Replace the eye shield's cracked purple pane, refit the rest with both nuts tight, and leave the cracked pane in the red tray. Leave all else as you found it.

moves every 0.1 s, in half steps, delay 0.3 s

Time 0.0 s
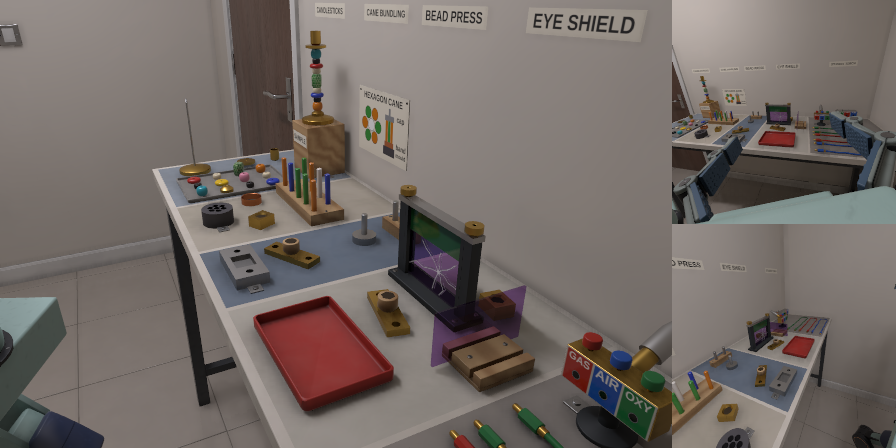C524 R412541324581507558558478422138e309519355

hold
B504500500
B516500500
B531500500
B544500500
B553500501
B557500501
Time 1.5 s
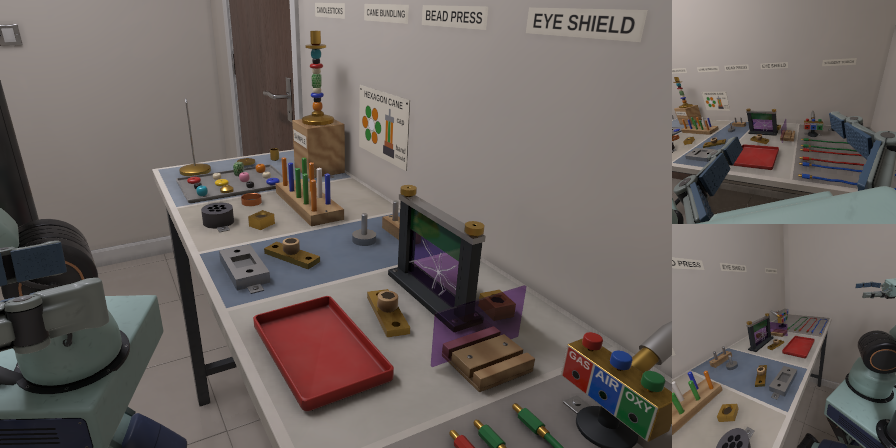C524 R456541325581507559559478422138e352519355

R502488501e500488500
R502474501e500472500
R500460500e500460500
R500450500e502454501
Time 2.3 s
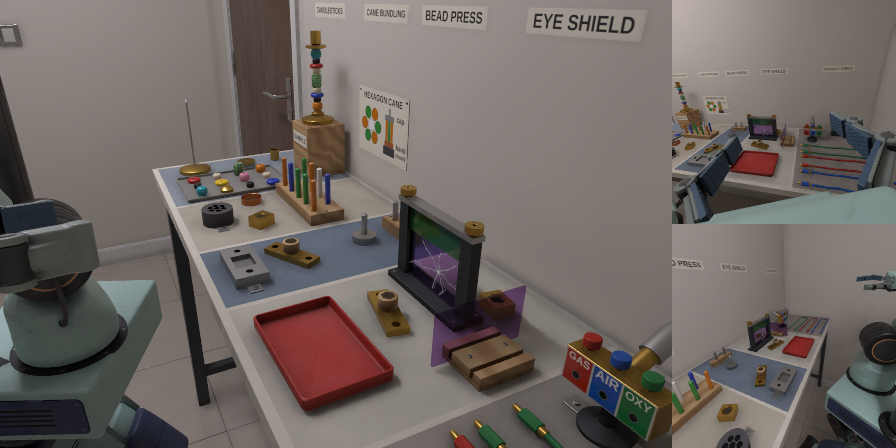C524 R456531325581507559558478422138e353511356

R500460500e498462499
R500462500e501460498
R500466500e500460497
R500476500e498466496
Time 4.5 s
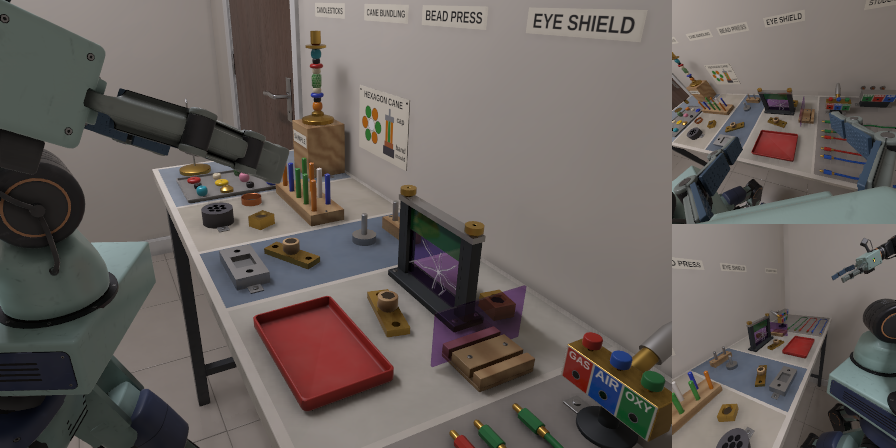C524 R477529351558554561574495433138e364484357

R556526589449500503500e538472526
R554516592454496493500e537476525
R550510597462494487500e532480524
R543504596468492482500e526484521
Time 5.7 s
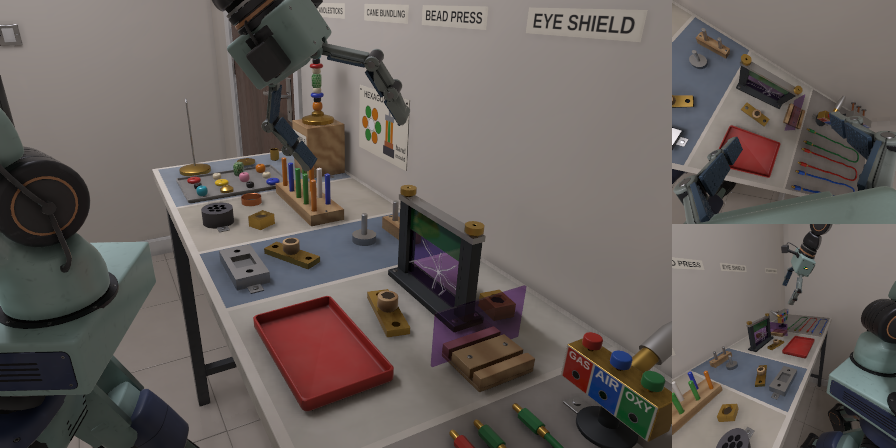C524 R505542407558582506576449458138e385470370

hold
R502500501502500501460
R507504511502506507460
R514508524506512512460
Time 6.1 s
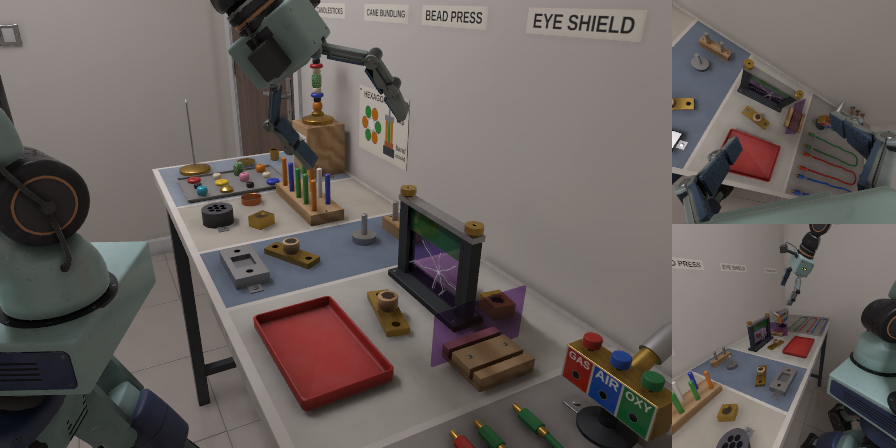C524 R505542408559581507575448459138e385470370

R526514547511522522460
R537520563515532533460
R542524575514538537460
R544524579514542537460
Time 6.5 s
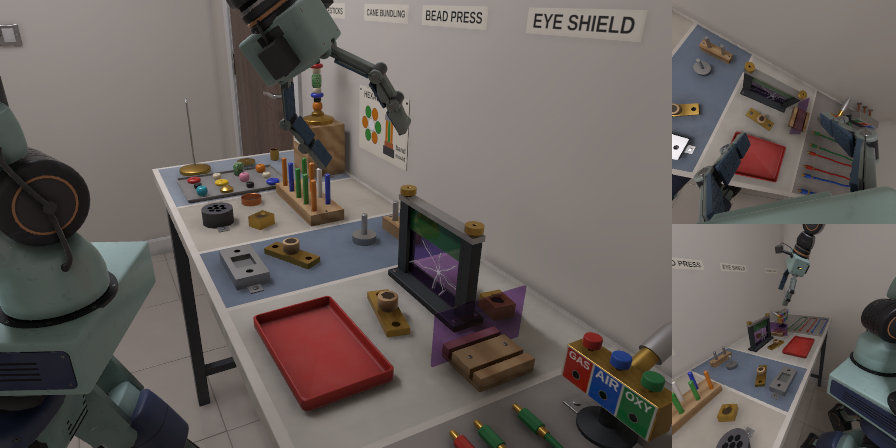C524 R507543412553584506576455453111e389468374

R543524581511544537467
R542524578507544536500
R542526578504542534500
R540524571503540531500
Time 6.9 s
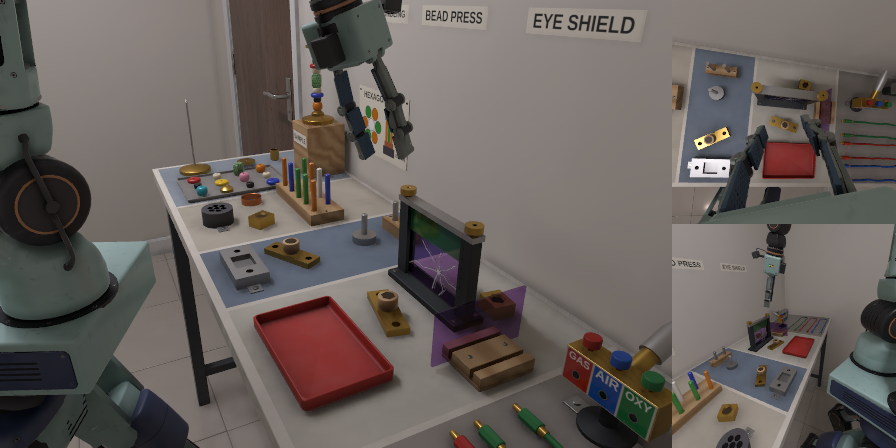C524 R516548428529596503567482428053e411464397

R530518552501530524500
R518510532499518514500
R507502513501508506500
R503500505
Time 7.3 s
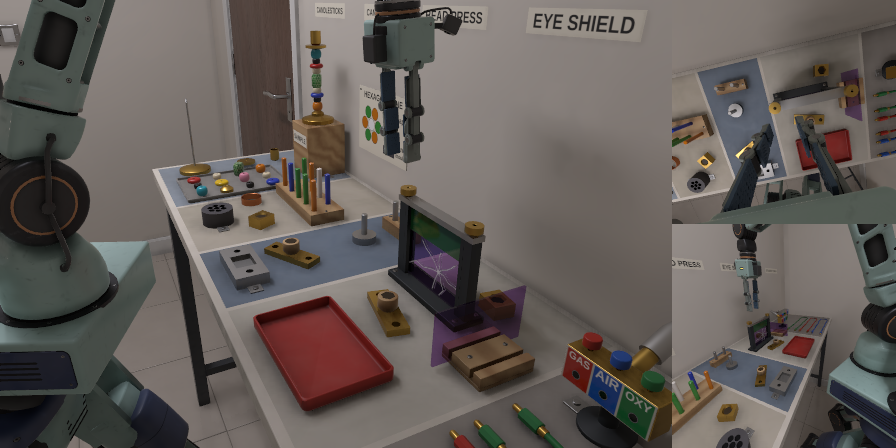C524 R525553444504600500543498410041e435472421

hold
hold
hold
hold
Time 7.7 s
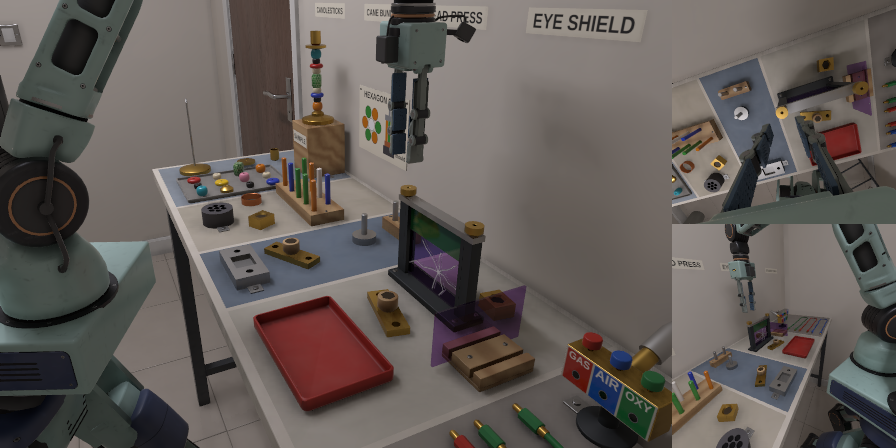C524 R527554447499600500538500408041e442477426

hold
R502510501
R505522504
R509542505
R511554506
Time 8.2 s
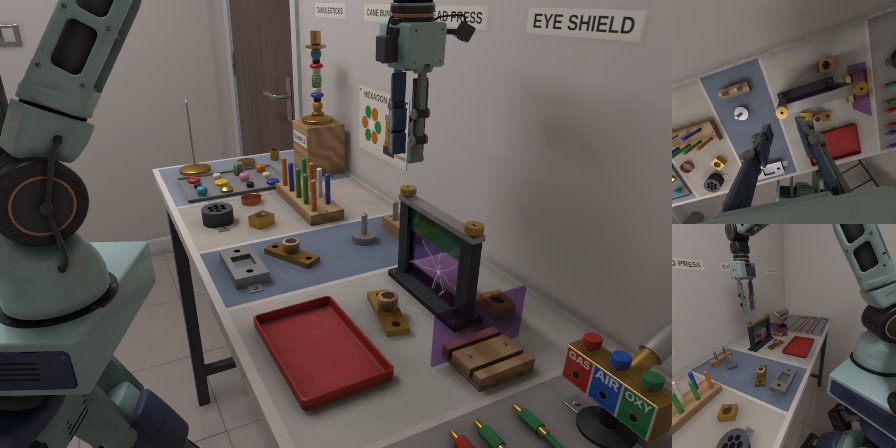C524 R527554447500600500538500408041e442477426

R509554505e509514518
R505542504
R500532500
R500522500500502500460
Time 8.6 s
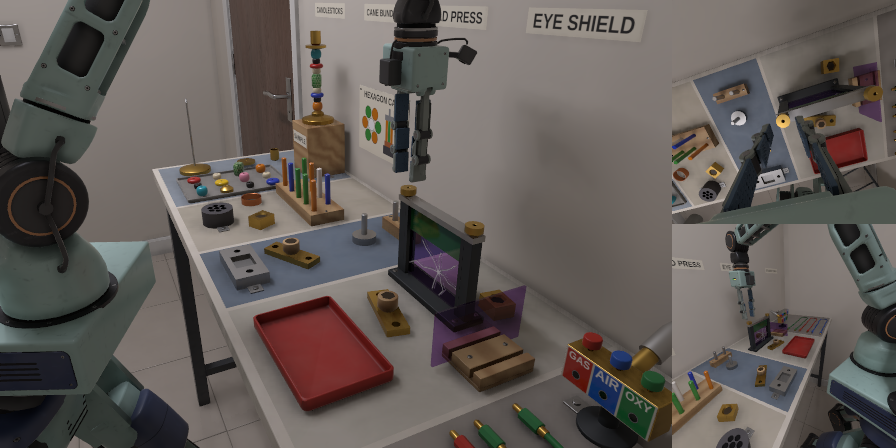C524 R529563448500600500539500408041e444479428

R500512500500502500460
R499504502500500500460
R499500502500500500464
hold
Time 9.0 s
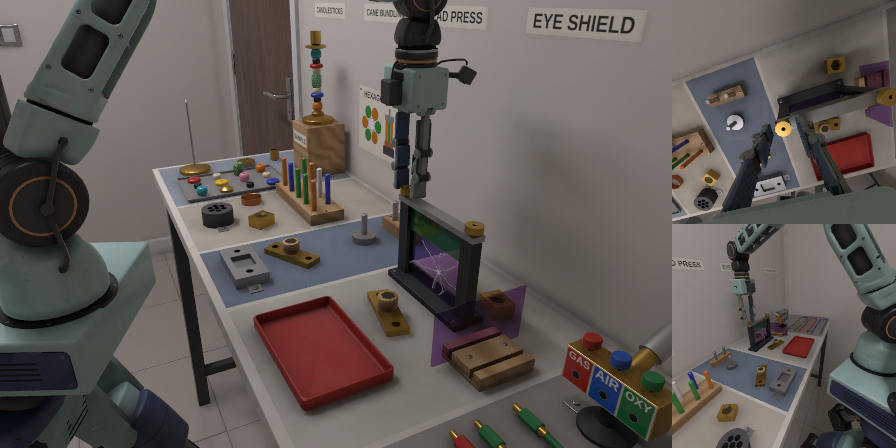C524 R529569448499600500538500407040e445481430

hold
R500498500500498500500
R500498500500488500500
R500498500500476500500
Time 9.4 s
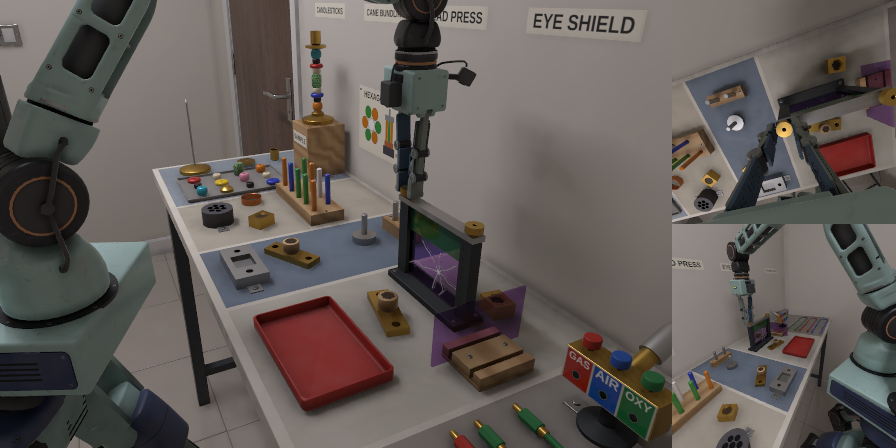C524 R529570448500600500538500407026e445481430

R500498500500460500500
R500500500500444500500
R501500498500418500500
R501500498500398500500
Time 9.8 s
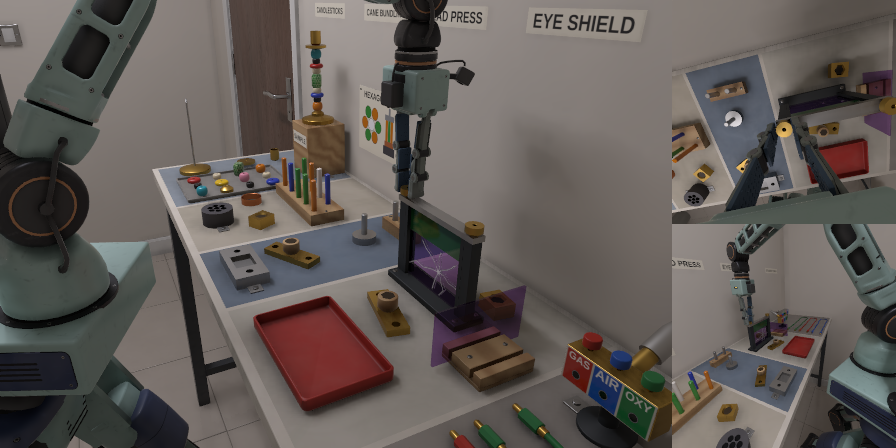C524 R529570448500600500549500413025e446481430

R501500498500388500500
R501500498500384500500
R501500498500384500500
R501500498500384500500
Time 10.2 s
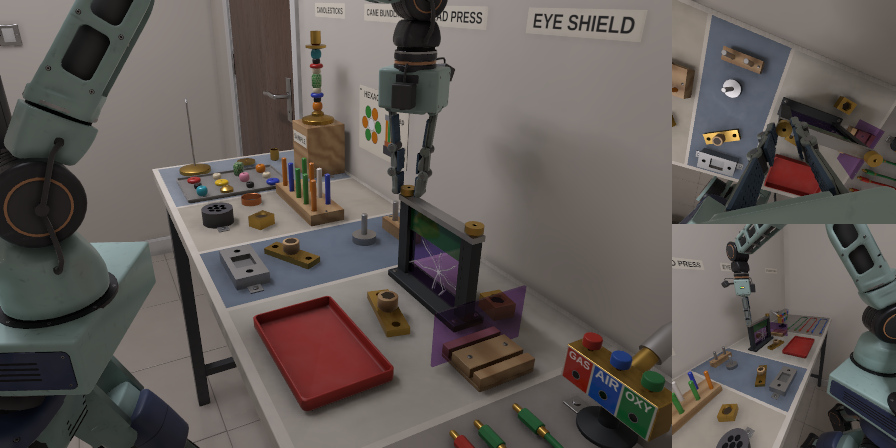C524 R529570448500600500592500460025e447480427

R501500498500386500500
R501500498500384500500
R503500497500386500500
R504500498500386500500
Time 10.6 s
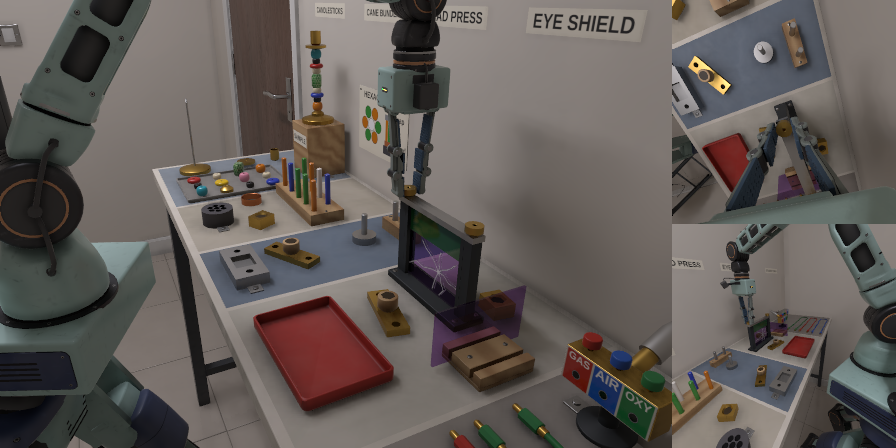C524 R529570448500600500590500544025e448479422

R503500500500384500500
R503500500500384500500
R503500500500384500500
R503500500500386500500
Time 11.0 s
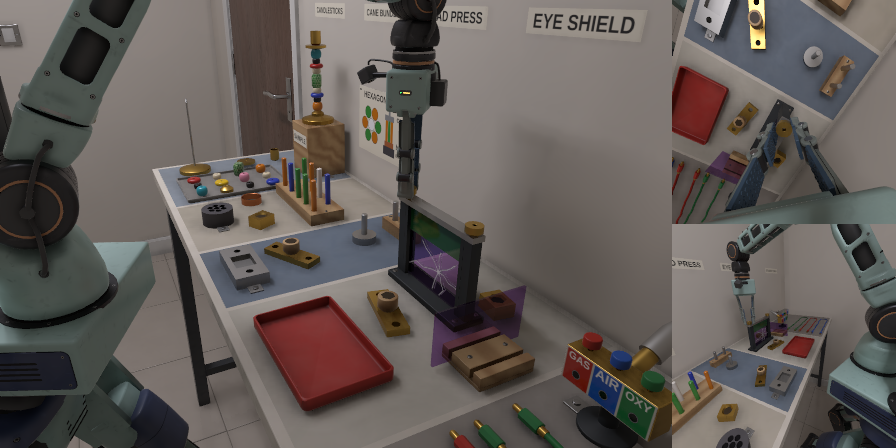C524 R529570448500600500525500597025e449478418

R503500500500384500500
R503500500500384500500
R503500500500384500500
R502500501500386500500
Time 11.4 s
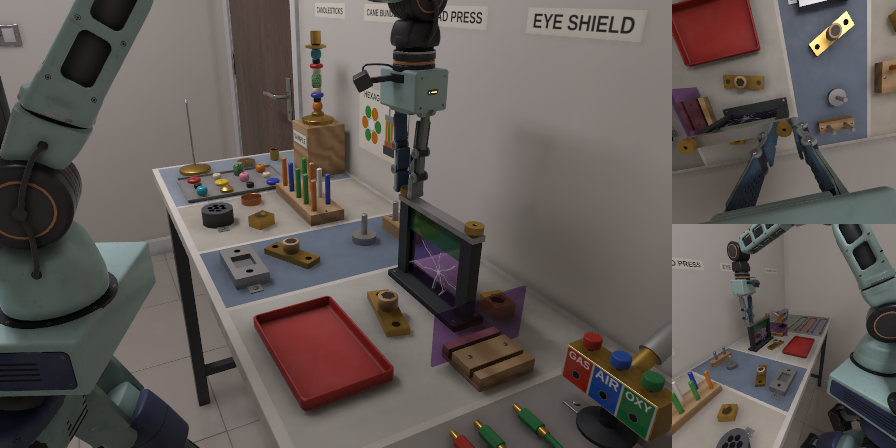C524 R529570448500600500443500582025e451478414

R502500501500386500500
R502500501500384500500
R502500501500384500500
R502500501500386500500
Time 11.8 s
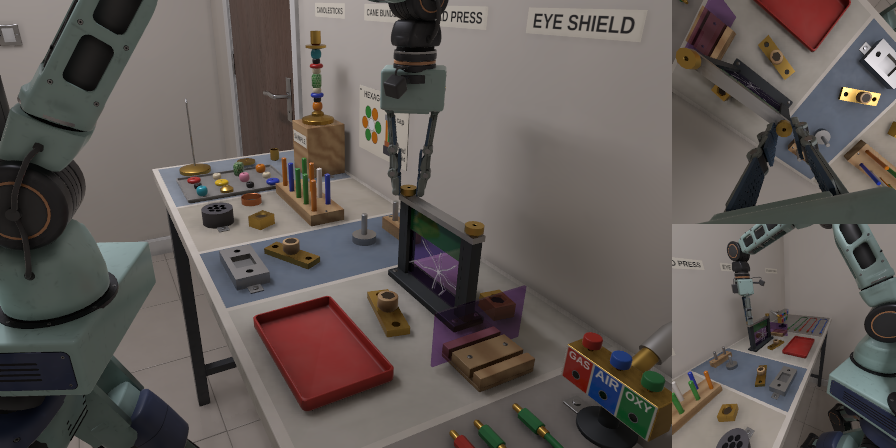C524 R529570448500600500400500510025e453479410

R502500501500386500500
R500500500500384500500
R500500500500384500500
R500500500500384500500
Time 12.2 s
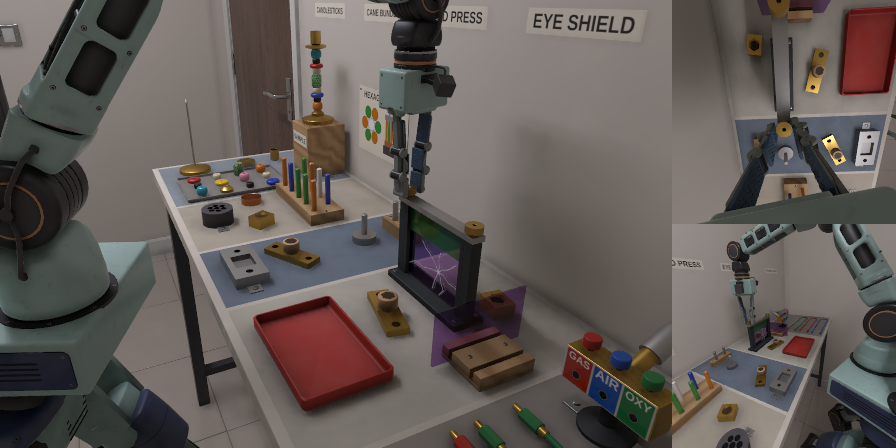C524 R529570448500600500428500430025e455480405

R500500500500386500500
R500500500500394500500
R500500500500434500500
R500500500500476500500
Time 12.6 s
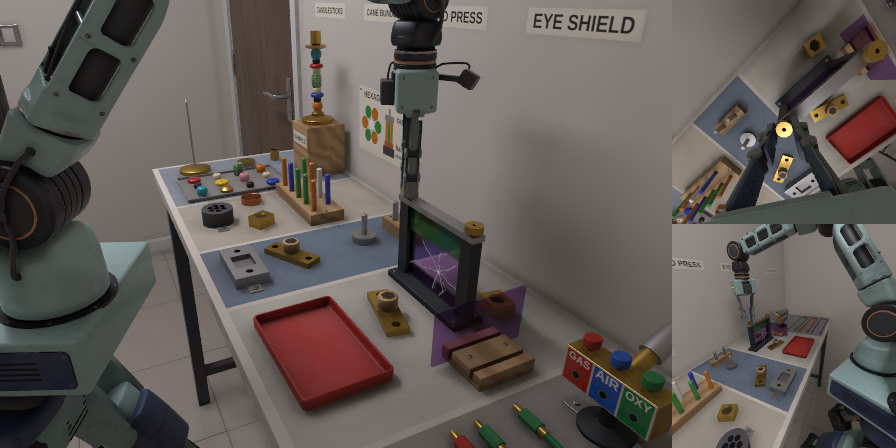C524 R529569448500600500507500400025e458481401

hold
hold
R500500500500506500510
R500500500500518500509
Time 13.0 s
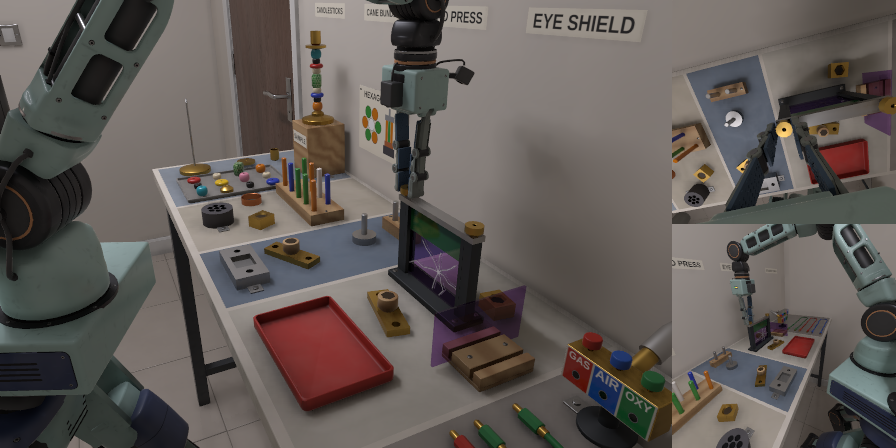C524 R529569448500600500546500411025e459482398

R500500500500556500500
R500500500500596500500
R500500500500616500500
R500500500500618500500
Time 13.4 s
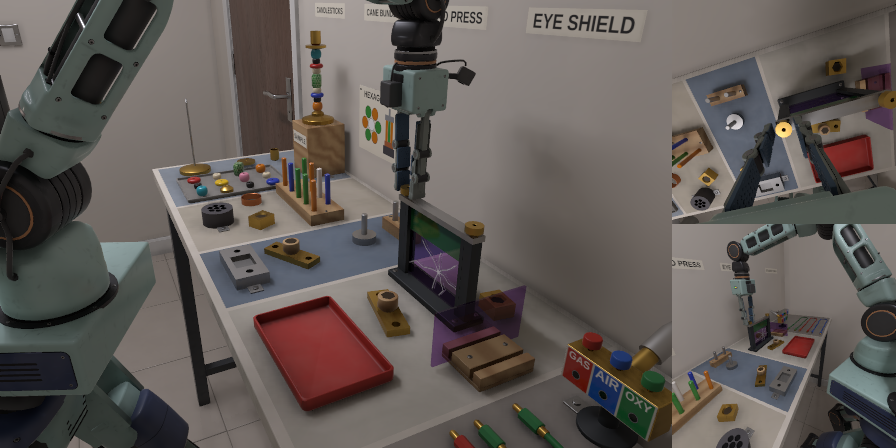C524 R529570448500600500536500407035e459482398

R500500500500618500500
R500500500500620500500
R500500500500620500500
R500500500500618500500
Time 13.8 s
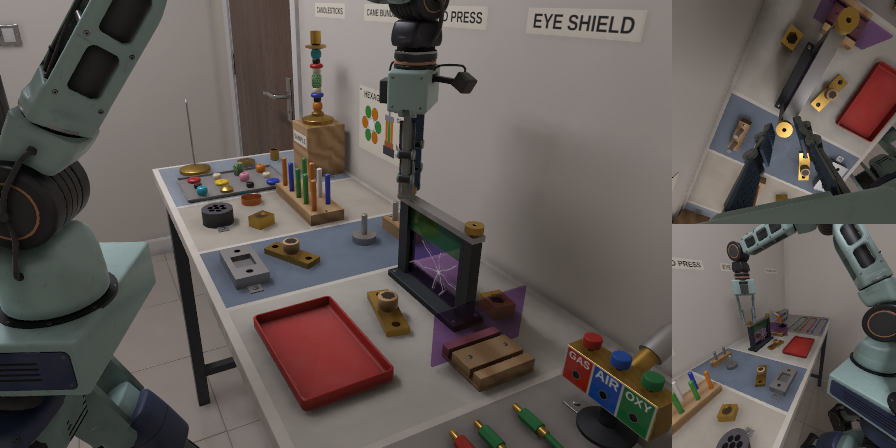C524 R529570448500600500453500412035e457480403

R500500500500620500500
R500500500500620500500
R500500500500618500500
R500500500500618500500
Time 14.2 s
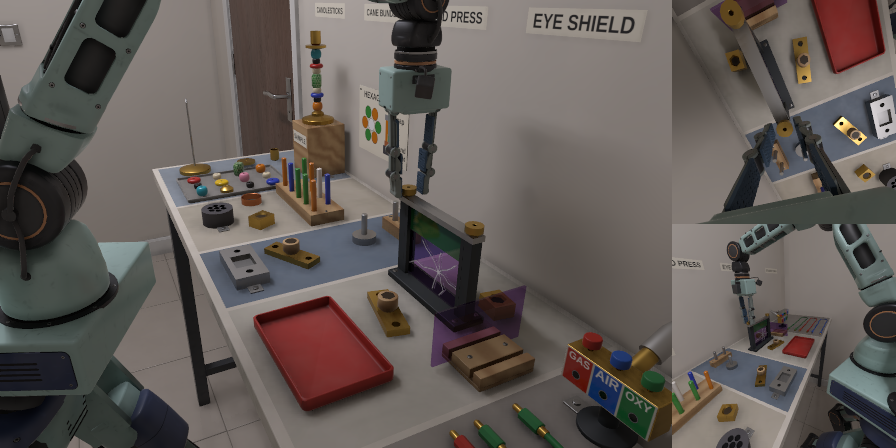C524 R529570448500600500402500482035e454479407

R500500500500620500500
R500500500500620500500
R500500500500620500500
R500500500500620500500
